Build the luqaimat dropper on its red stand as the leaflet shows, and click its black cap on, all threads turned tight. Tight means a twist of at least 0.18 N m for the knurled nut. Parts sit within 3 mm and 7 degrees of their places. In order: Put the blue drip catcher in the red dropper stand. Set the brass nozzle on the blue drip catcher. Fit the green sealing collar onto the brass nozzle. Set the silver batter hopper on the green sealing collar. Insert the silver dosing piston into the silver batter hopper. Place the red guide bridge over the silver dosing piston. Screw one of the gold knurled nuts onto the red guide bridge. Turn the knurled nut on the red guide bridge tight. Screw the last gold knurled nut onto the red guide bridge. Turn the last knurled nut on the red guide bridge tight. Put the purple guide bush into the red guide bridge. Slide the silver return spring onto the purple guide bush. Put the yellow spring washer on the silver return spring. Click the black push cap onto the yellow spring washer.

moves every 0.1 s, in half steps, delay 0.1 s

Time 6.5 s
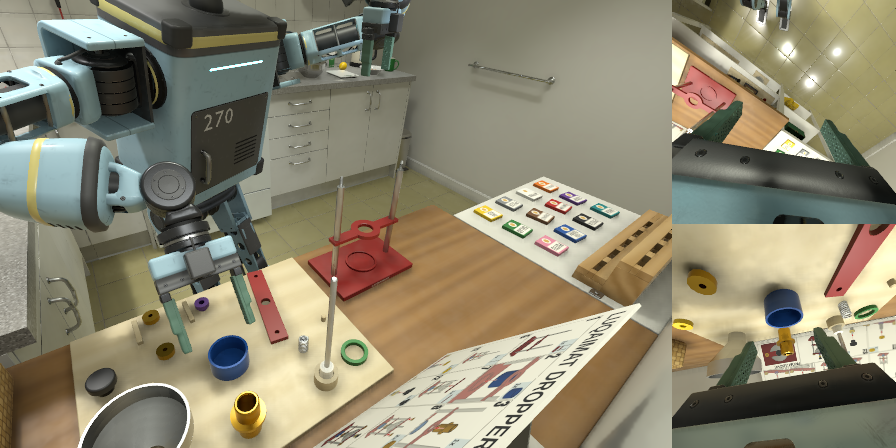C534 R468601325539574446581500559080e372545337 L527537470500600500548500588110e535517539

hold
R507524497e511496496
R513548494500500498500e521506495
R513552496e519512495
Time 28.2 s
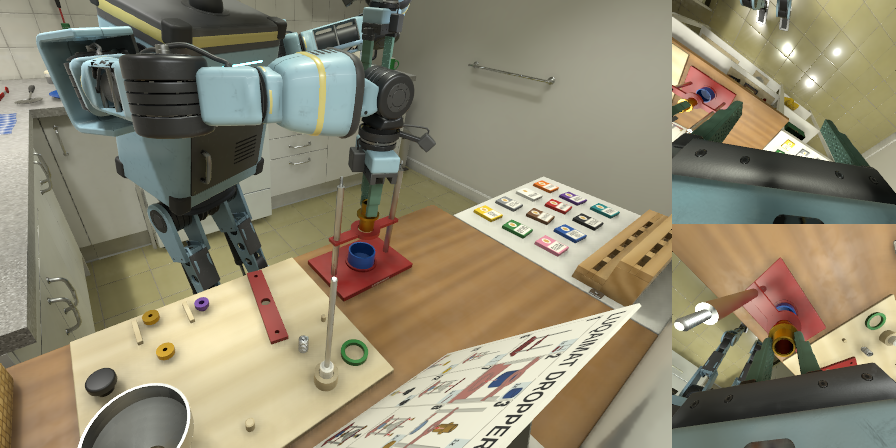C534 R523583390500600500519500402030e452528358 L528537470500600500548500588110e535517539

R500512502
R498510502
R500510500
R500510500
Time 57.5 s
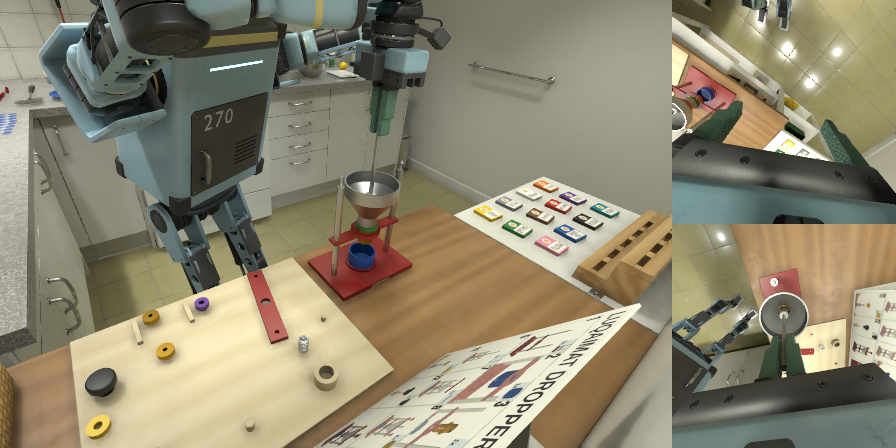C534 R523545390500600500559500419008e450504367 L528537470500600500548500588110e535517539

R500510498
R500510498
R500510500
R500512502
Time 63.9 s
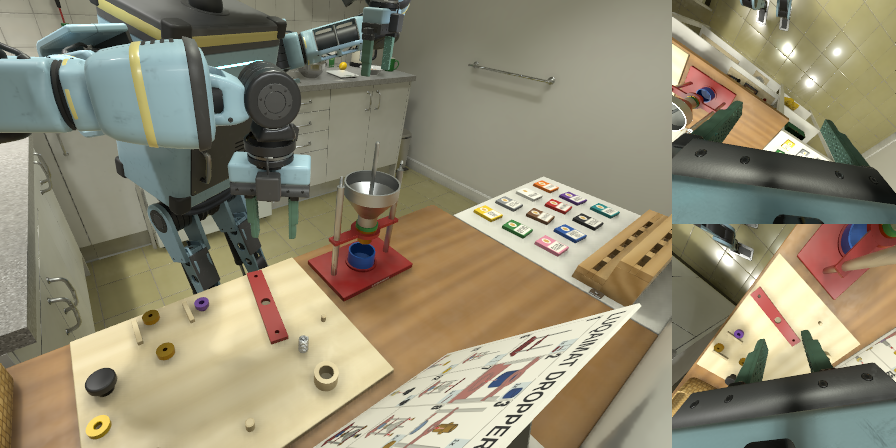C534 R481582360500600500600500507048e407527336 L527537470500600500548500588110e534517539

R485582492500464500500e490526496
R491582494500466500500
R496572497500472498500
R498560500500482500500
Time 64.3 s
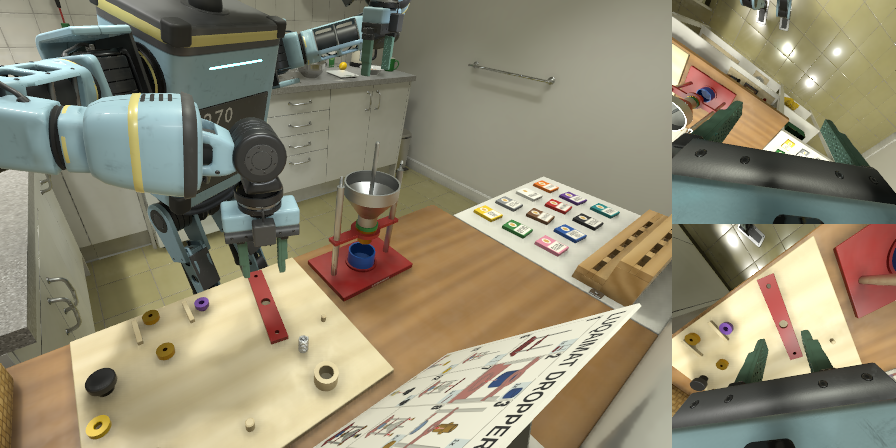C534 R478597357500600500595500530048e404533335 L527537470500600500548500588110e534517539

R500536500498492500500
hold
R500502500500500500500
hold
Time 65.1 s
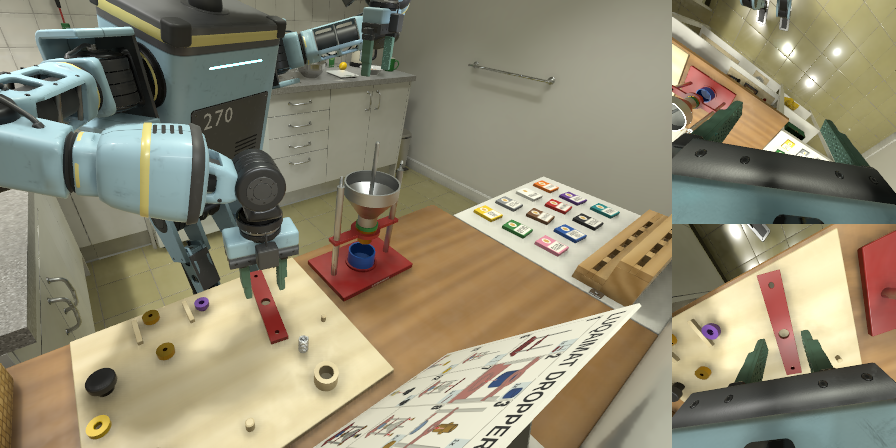C534 R478609357500600500591500541048e405537335 L527537470500600500548500588110e534517539

R500532498
R500522498
R502512500
hold
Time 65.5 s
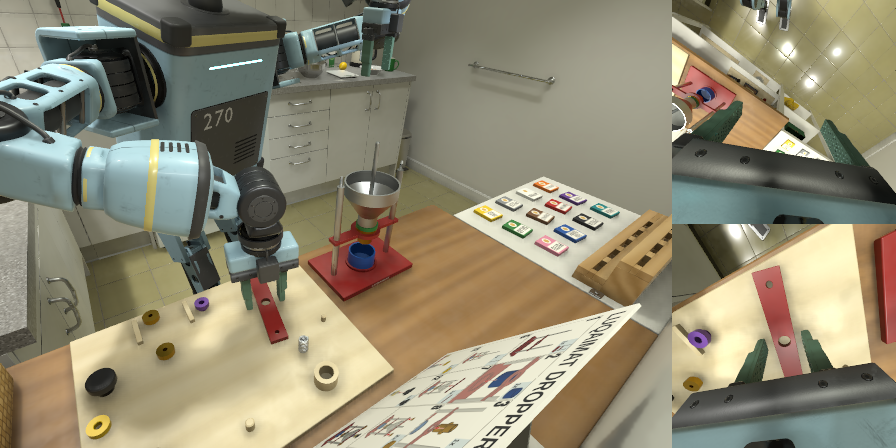C534 R478616356500600500591500541048e406540335 L528537470500600500548500588110e534517539

hold
R500500500500500500475
hold
hold
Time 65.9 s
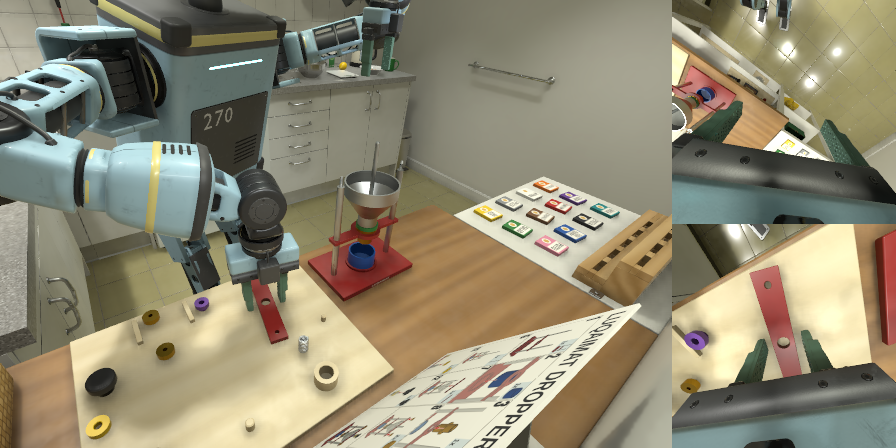C534 R478616357500600500591500541047e406540335 L528537470500600500548500588110e534517539

hold
hold
hold
R500472500500506500491
R500444502500514500500
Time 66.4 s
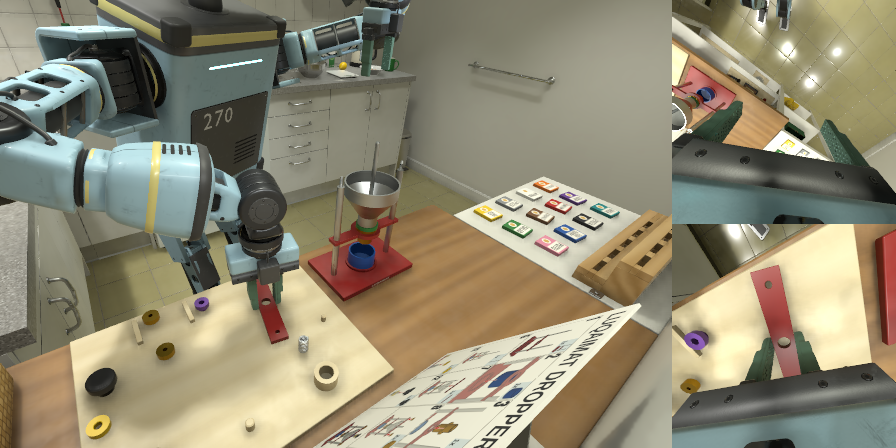C534 R478616357500600500591500541030e406540335 L528537470500600500548500588110e534517539

R503422509500524500500e494466499
R505414519500532500500e502462502
R509412532500536500500e508466503
R512416542500536500500e517464507
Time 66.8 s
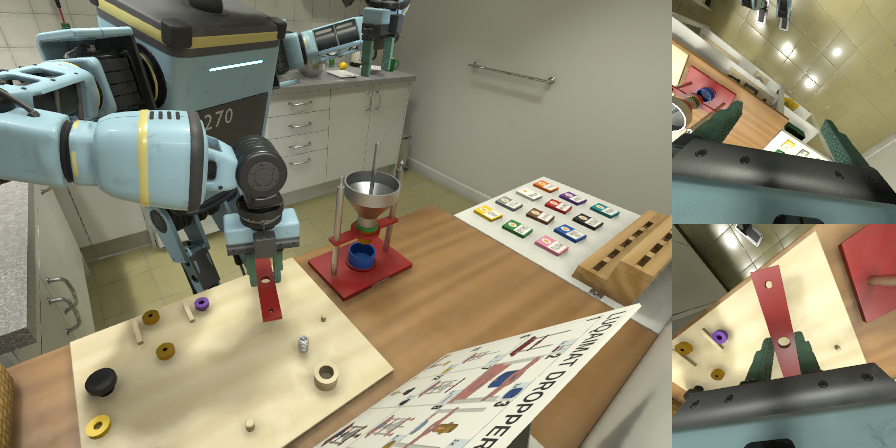C534 R478601359500600500597500525030e405534335 L527537470500600500548500588110e535517539

R512428554500536502500e529466509
R516428565500536500500e537462512
R519436574500536500500e544462515
R522438576500536500500e551460520
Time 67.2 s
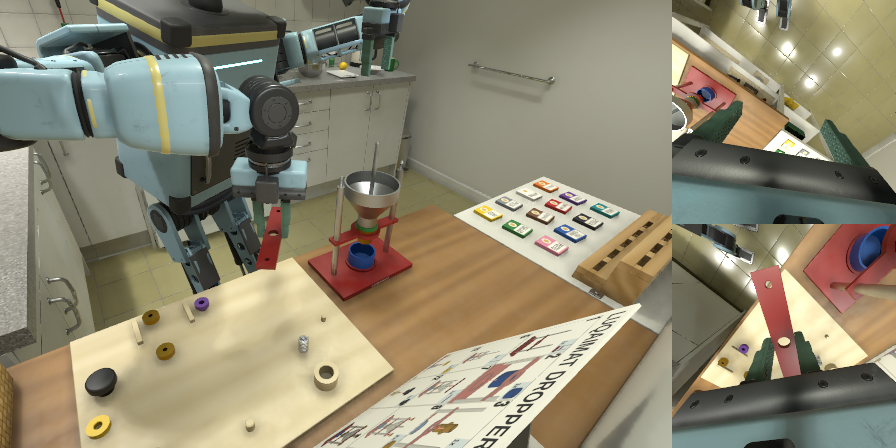C534 R481584370500600500600500498030e411526337 L528537470500600500548500588110e534517539

R530438569502536500500e553458525
R537442559502538500500
R545442546500538500500
R555440535500536500500
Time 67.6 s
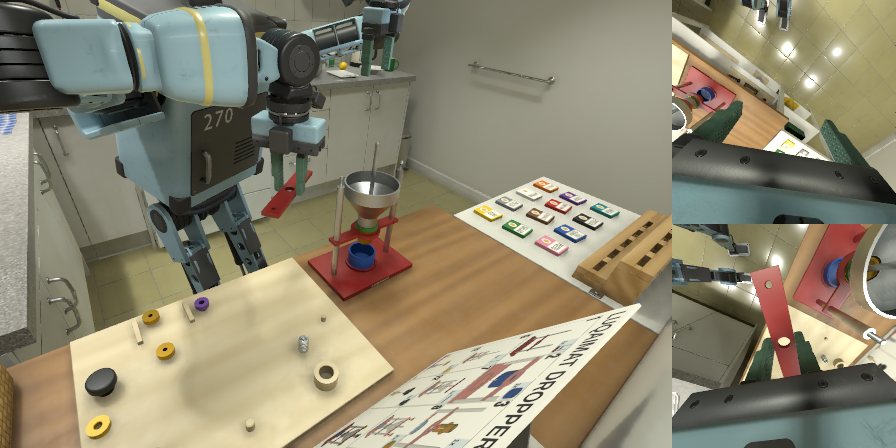C534 R487571386500600500595500470030e422517342 L527537470500600500548500588110e534517539

R563440522500536500500
R571440513500536500500
R579442502500536498500
R584442495500536498500e553468551
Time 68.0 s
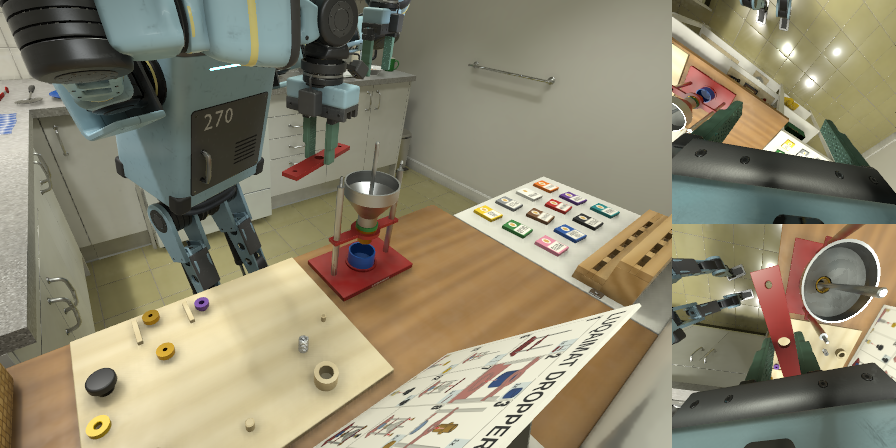C534 R500557392500600500584500445030e434510351 L527537470500600500548500588110e534517539

R580446490498534500500
R574452491498530500500
R556472493498526498500
R537496496500522498500
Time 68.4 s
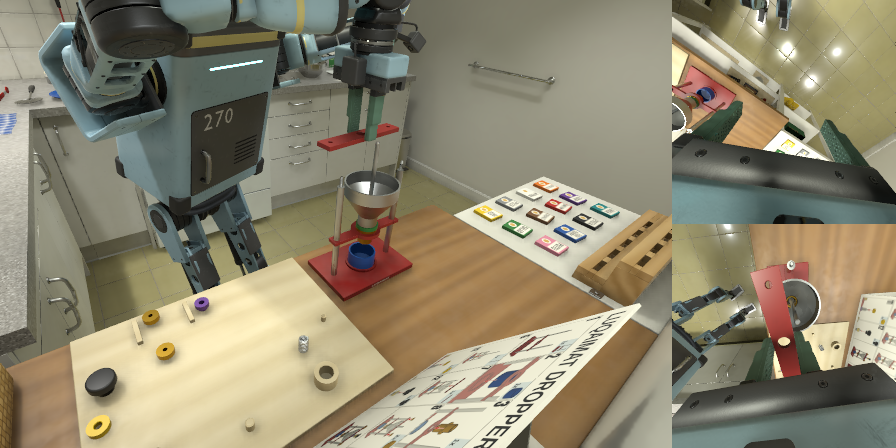C534 R517545391500600500567500426030e446505363 L528537470500600500548500588110e535517539

R519528497500514500500
R507552497
R502560498
R500550500
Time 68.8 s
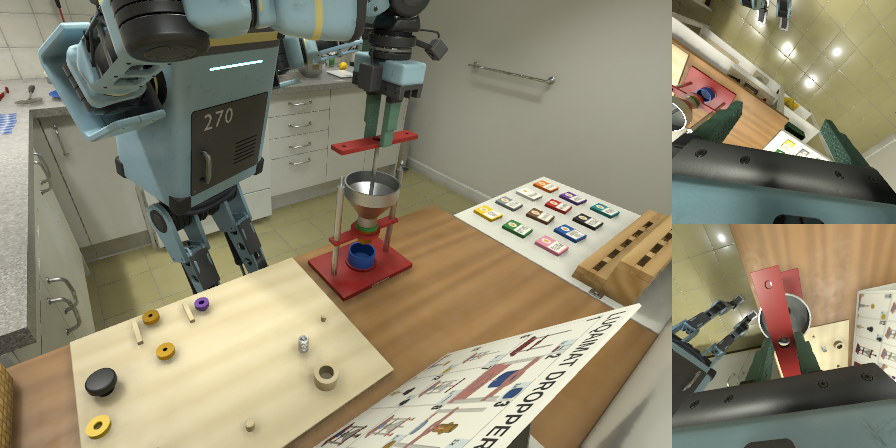C534 R523550390500600500558500419030e450507365 L527537470500600500548500588110e535517539

R498528500
R498510500
hold
hold
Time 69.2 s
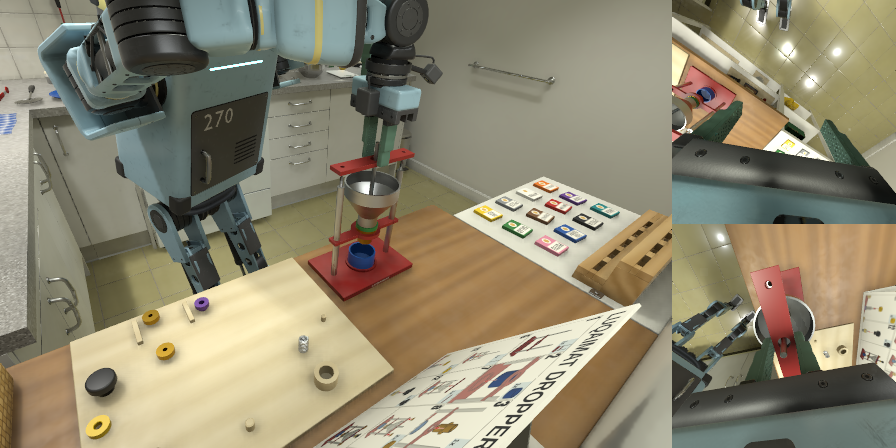C534 R523557390500600500558500419030e450510363 L527537470500600500548500588110e535517539

hold
R502504502
R502508502
R500510502500502500500
R500510502
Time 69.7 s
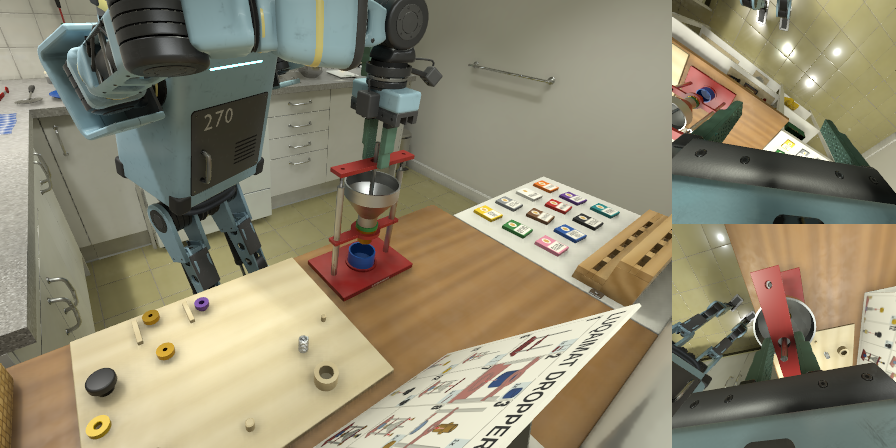C534 R523558390500600500558500419030e450511363 L528537470500600500548500588110e535517539

R500512500
R500512500
R500512500
R500512500
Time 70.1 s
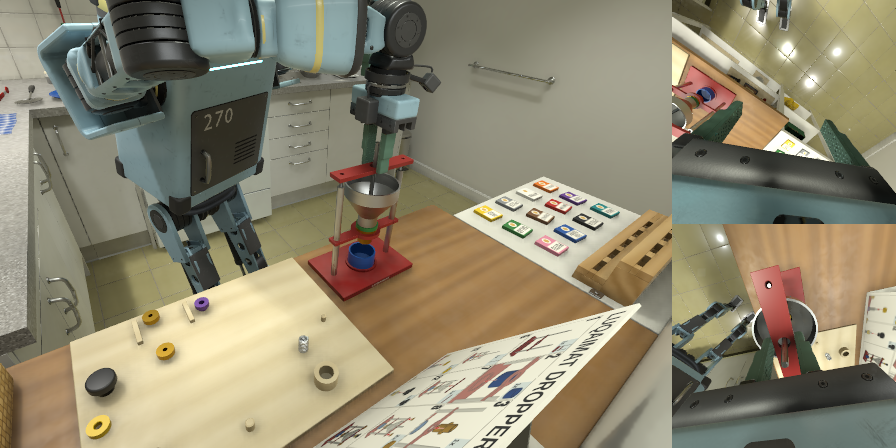C534 R523561390500600500558500418030e450512363 L527537470500600500548500588110e535517539

R500510500
R500510500
R500510500
R500508500
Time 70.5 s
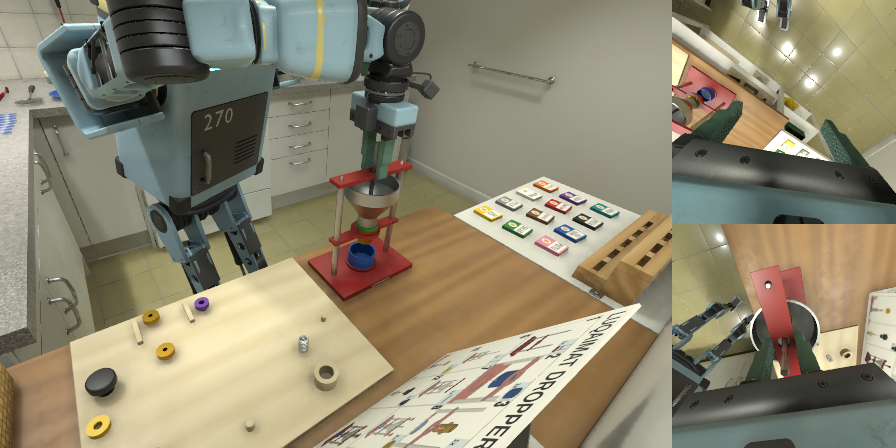C534 R523564390500600500558500418030e450513362 L527537470500600500548500588110e535517539

R500506500
R500504502
hold
hold
R500504500500500500518
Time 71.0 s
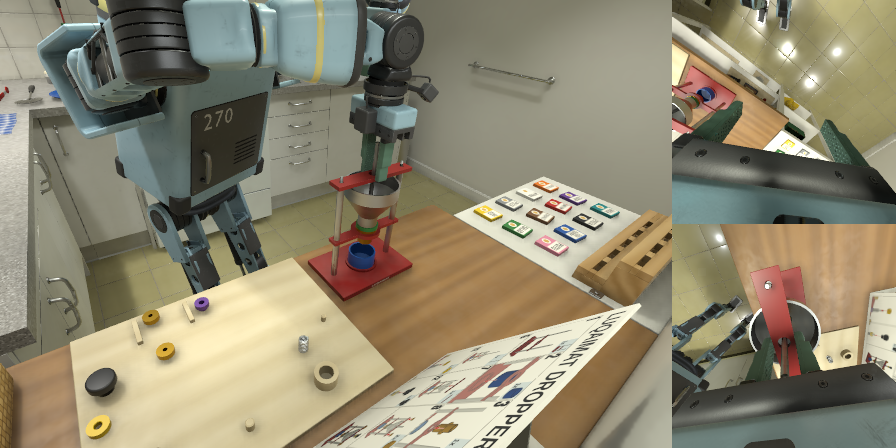C534 R523565390501600500558500418030e450513362 L527537470500600500548500588110e534517539

hold
hold
hold
R498488500
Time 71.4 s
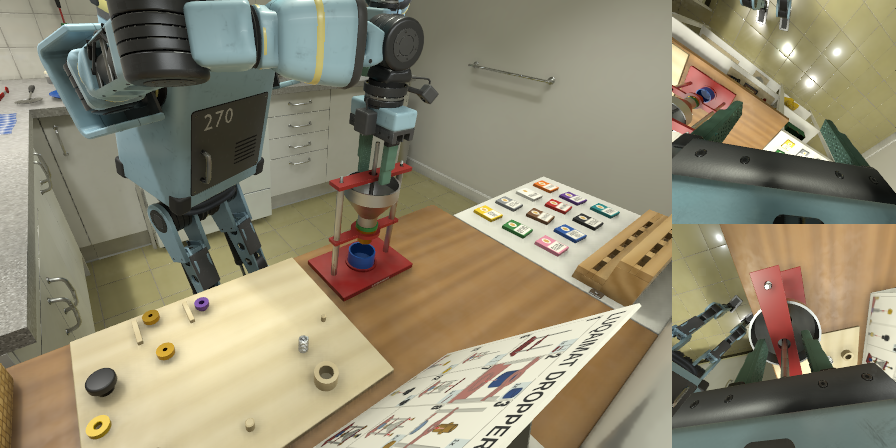C534 R523565390501600500558500418048e450514362 L528537470500600500548500588110e535517539

R500462500
R502436500e498466516
R502418500
R496416499500498500500
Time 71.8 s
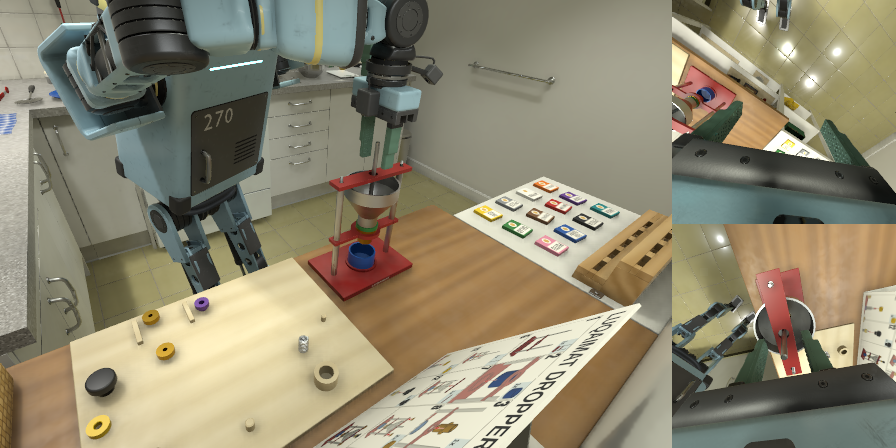C534 R523555390501600500558500418048e450510363 L527537470500600500548500588110e534517539

R489436494
R476466486500496500500
R459502477500494500500
R442530473500494500500
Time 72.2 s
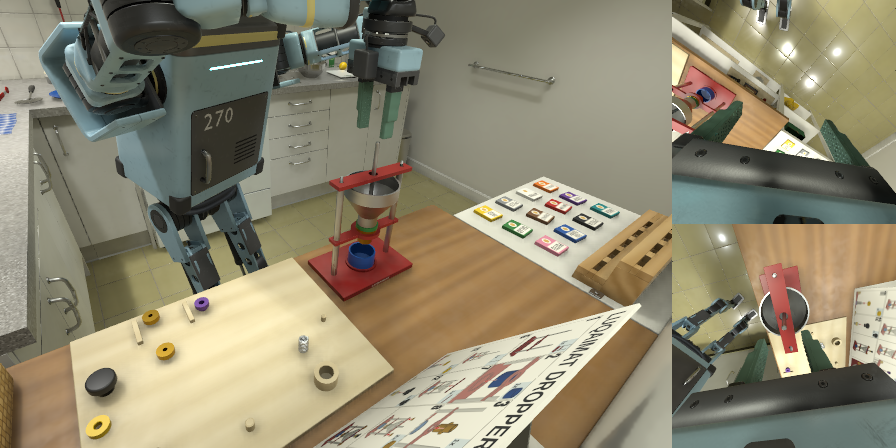C534 R519544389501600500560500420048e447504364 L528537470500600500548500588110e534517539

R428548466500494500500
R423556464500494500500
R419558461500494502500
R419558463502494502500e421528449
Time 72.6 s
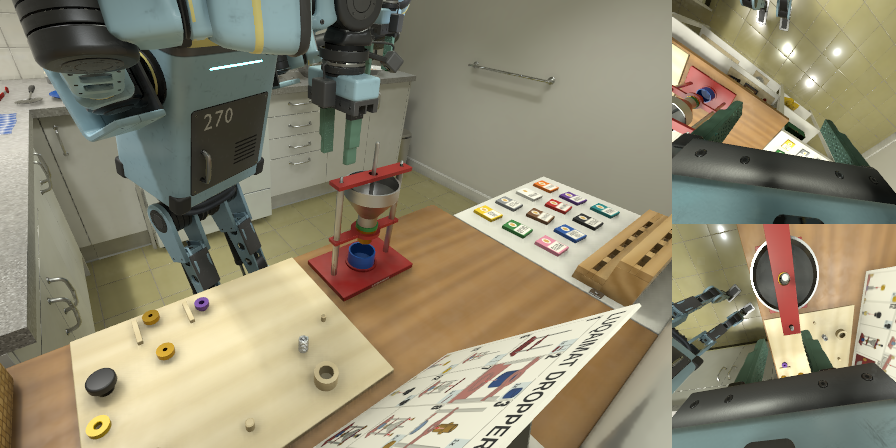C534 R504555381501600500563499423048e434508351 L527537470500600500548500588110e534517539

R419558463502492500500e420530455
R419558463500492500497e419532461
R419558463500494500500
R421556461500494500500
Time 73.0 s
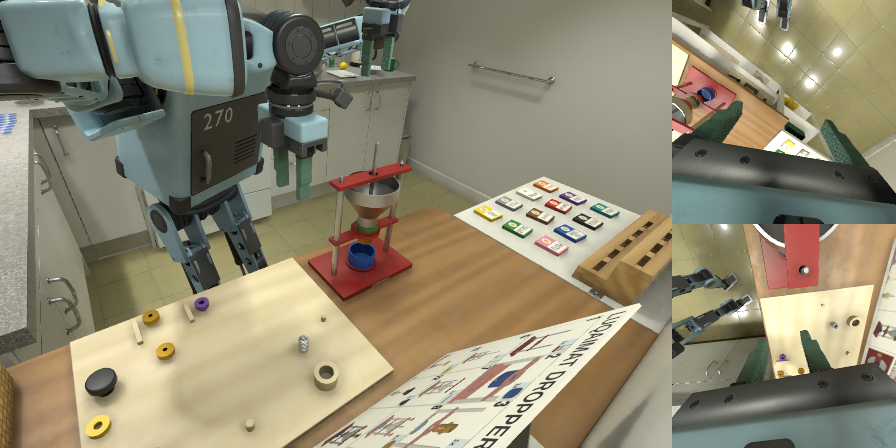C534 R486568372501600500567499426045e417515341 L527537470500600500548500588110e534517539

R421558461500494502500
R419558463500494502500
R419556463500494500500
R421556463500492500500
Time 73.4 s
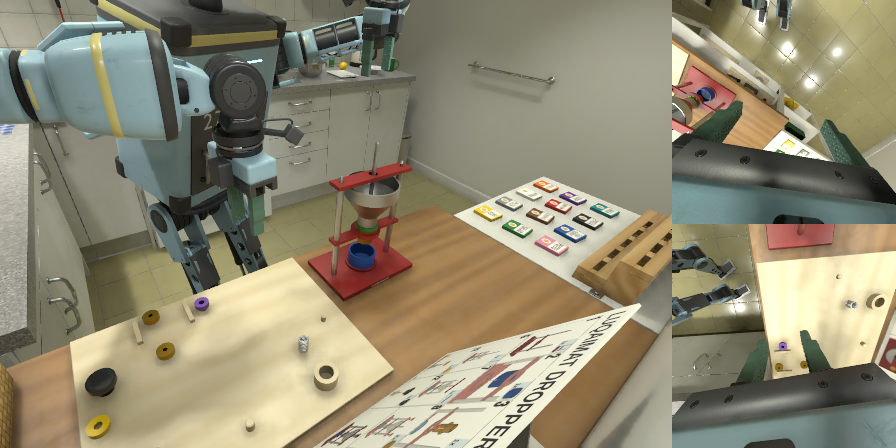C534 R469580363501600500571499429045e398524336 L528537470500600500548500588110e534517539

R421558461500492502500
R421558461500494502500
R419558463500494500500
R421556463500494500500
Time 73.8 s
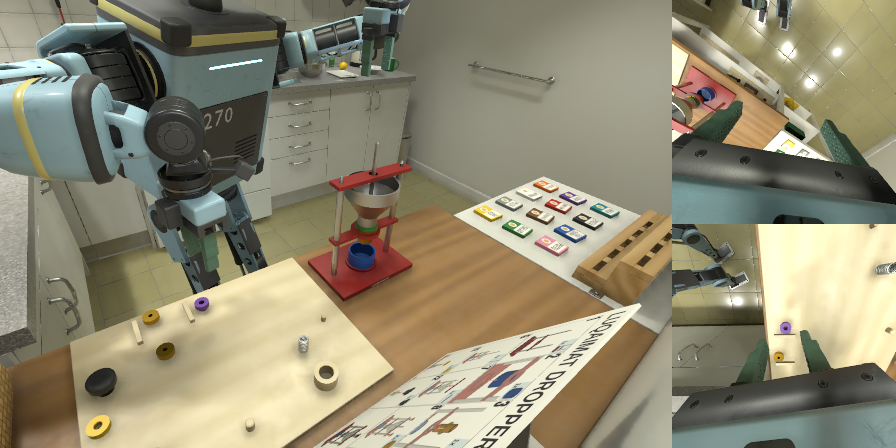C534 R451593354501600500574500433045e378534336 L528537470500600500548500588110e534517539

R423554464500494500500
R430550467500494500500
R446538473
R464526482
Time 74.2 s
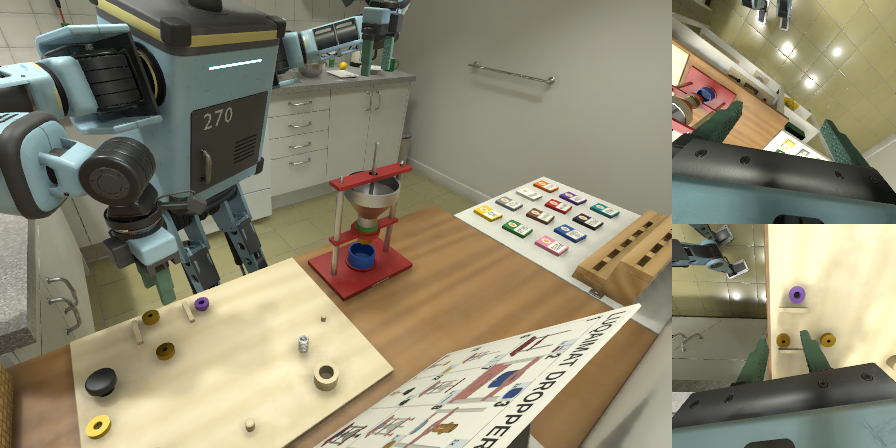C534 R435605347501600500577499437045e359541342 L527537470500600500548500588110e534517539

R483512491
hold
hold
R500518498
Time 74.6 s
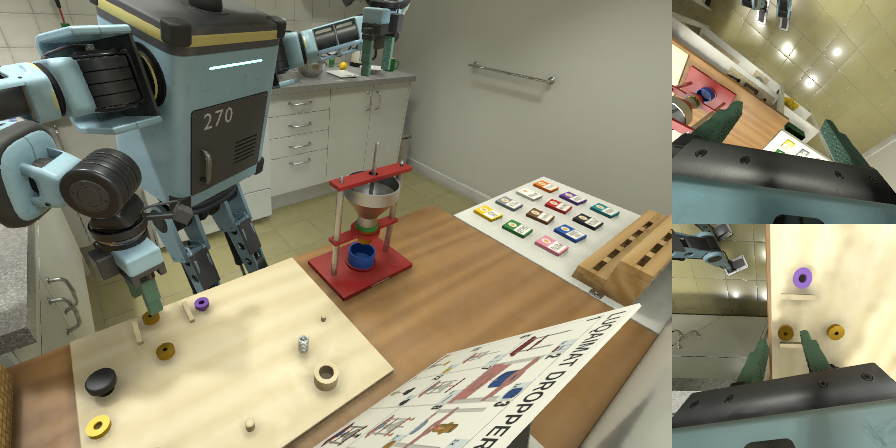C534 R432607345501600500577499437045e354543344 L528537470500600500548500588110e534517539

R501536494500498500500
R501540494
R500532498498500500500
R500520500
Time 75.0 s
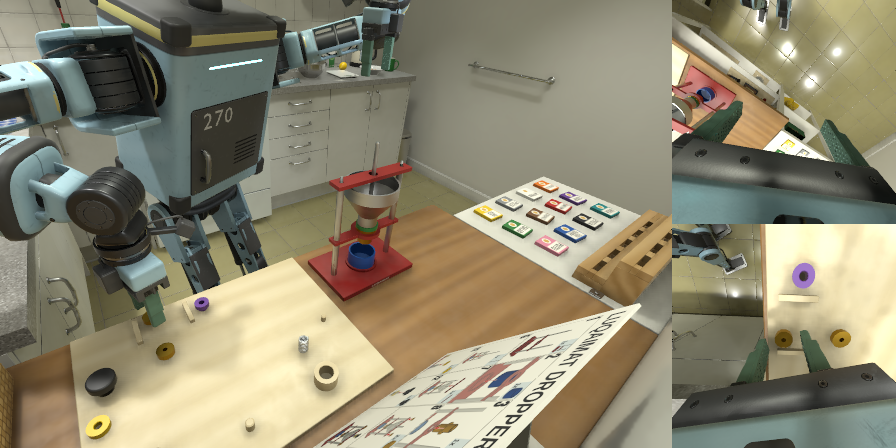C534 R432614344501600500578500437045e355543344 L528537470500600500548500588110e534517539

R500508500
R500502500
hold
R500500500500500500474
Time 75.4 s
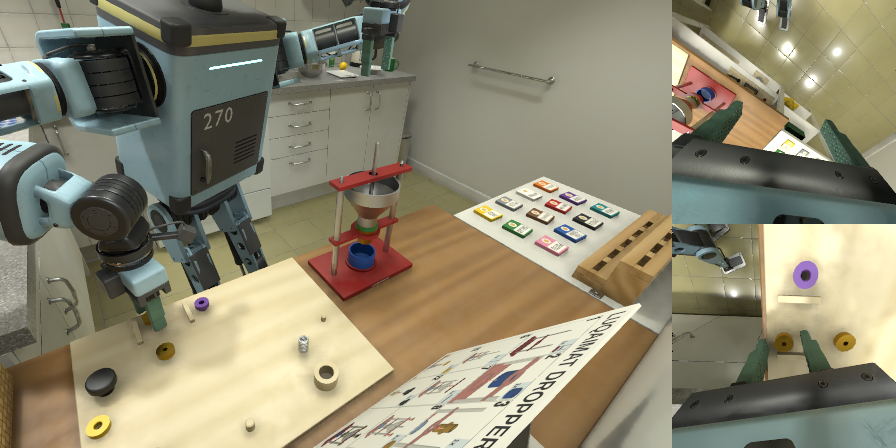C534 R432616344501600499578499437045e356543343 L527537470500600500548500588110e534517539

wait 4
R500500500500500500492
hold
hold
R504472501
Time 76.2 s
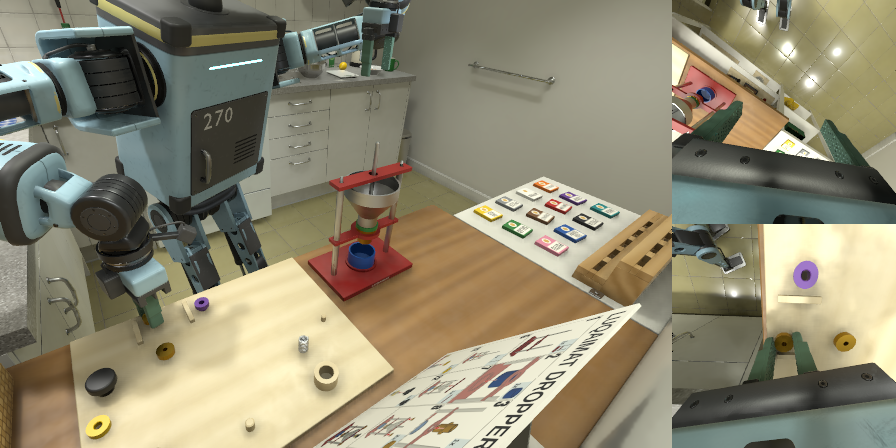C534 R432616344501600499578499437025e356543343 L528537470500600500548500588110e534517539

R510446504
R528436517
R550436528500498500500
R568438533
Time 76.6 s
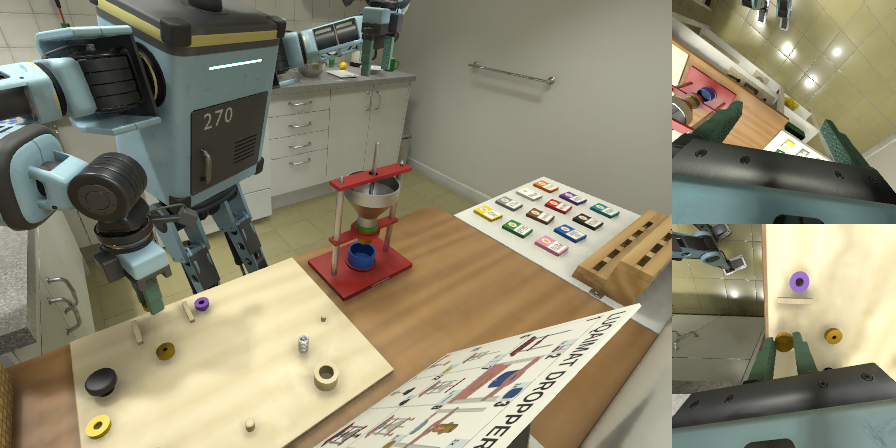C534 R435607345501600499578499437025e357542343 L527537470500600500548500588110e534517539

R575440538502498500500e584466469
R579442541
R577440538
R577442540500498500500
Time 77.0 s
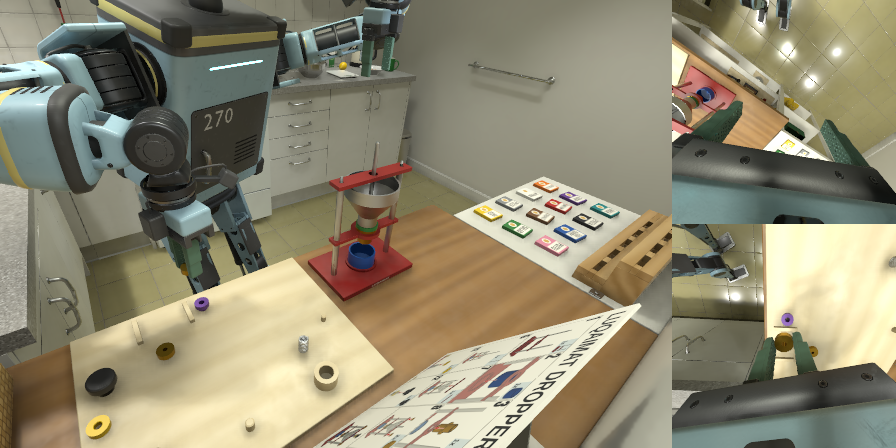C534 R448595353501600500579499438025e374535337 L528537470500600500548500588110e535517539

R579442539
R579442539500498500500e593450502
R577442538
R577440538
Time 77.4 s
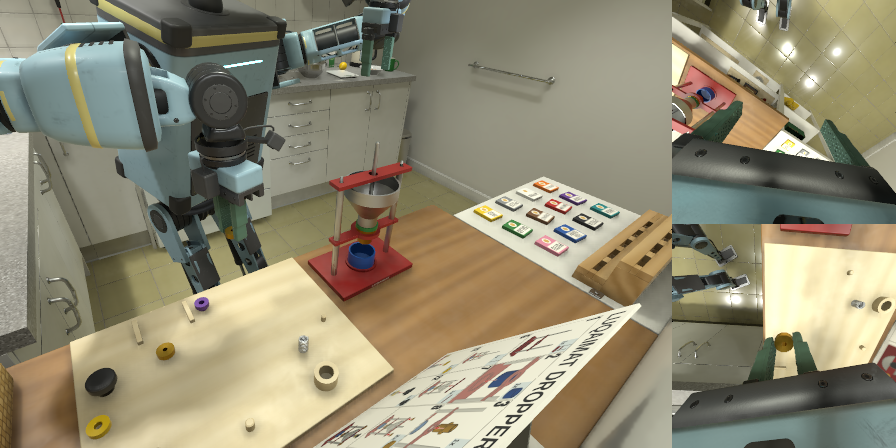C534 R465582362500600500579499439025e394525335 L527537470500600500548500588110e534517539

R577442540500498500500
R579442541
R579442539
R579440539500498498500
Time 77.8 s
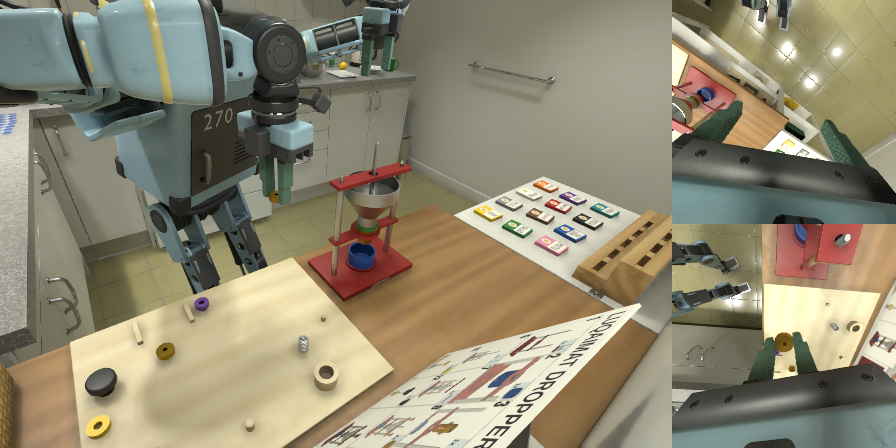C534 R484567372500600500580500440025e414516340 L527537470500600500548500588110e534517539

R577442538e572462542
R577442538e573464548
R579442539e574468554
R579442541500498500500e574472560
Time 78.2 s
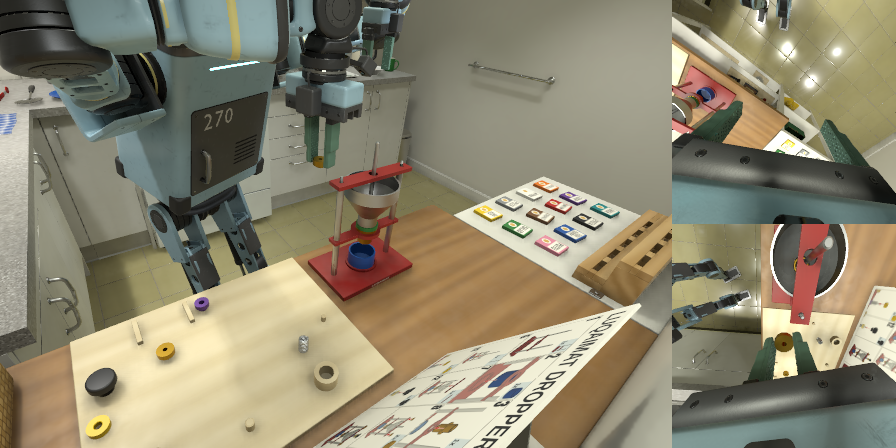C534 R501554381500600500581500441025e430508349 L527537470500600500548500588110e534517539

R579440541e573476566
R579442539e571478574
R579446539500498500500e568480584
R577454538498498498500e567488588
